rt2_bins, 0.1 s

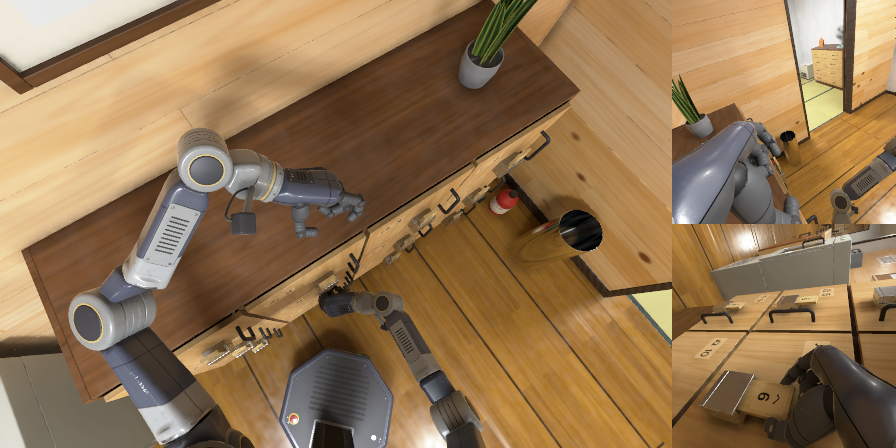R 434 126 885, 47 47 -75, -71 70 0, 26, tips 15 18 125, 15 72 125, 6 45 63, -10 43 56, -22 42 51. L 491 121 1454, -27 -36 -89, -52 84 -18, 34, tips 15 -13 109, 16 -80 110, 6 -44 74, -10 -40 66, -22 -39 59. Camera 326 88 2035, 28 5 -96, 21 -98 1

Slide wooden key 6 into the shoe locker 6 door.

0 128 128 126 128 128 128 227 128 128 128 128 128 128 128 128 128 128 128 128 128 128 128 128 128 128 128 128 128 165 128 128 128 128 128 128 128 128 128 128 128 128 128 128 128
